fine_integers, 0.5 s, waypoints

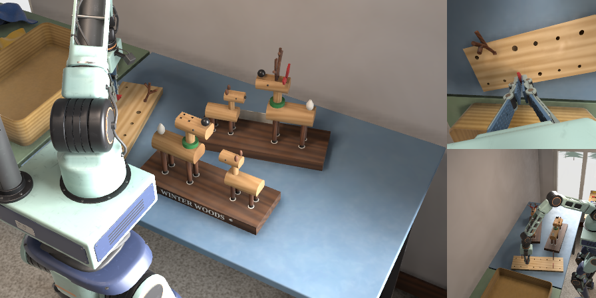R 483 348 77, 3 5 -100, -95 -30 -5, 5. Base. Camera -602 -708 1208, 63 38 -68, 51 -86 -2
48339,34805,7733,-24822,18216,115,475,0,0,0

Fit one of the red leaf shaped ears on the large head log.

42909,20060,20252,-29196,10406,90,0,-7,6,0
